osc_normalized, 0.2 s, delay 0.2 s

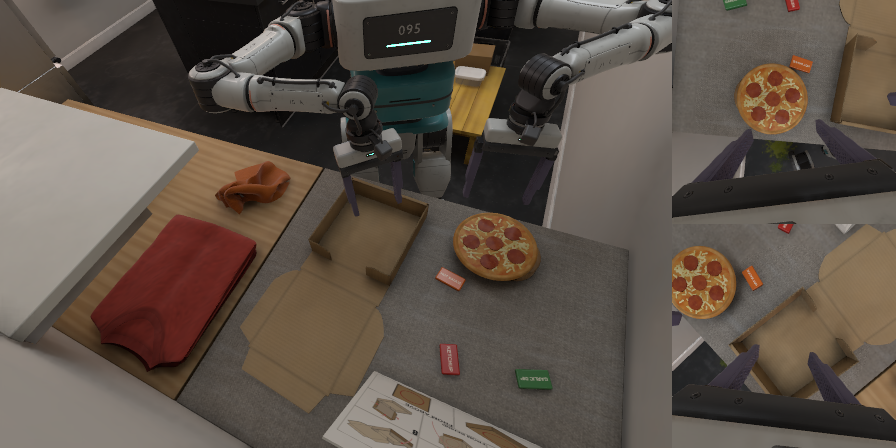R 446 -102 124, 14 9 -99, 22 -97 -6, 90. L 453 161 129, 16 -11 -98, -22 -97 7, 116. Base. Camera 961 -133 770, -58 -8 -81, 2 99 -11

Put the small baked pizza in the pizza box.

[0.035, 0.196, -0.028, -0.024, 0.007, 0.225, -0.82, 0.058, 0.037, -0.012, 0.015, -0.005, -0.213, -0.81, 0.000, 0.000, 0.000]
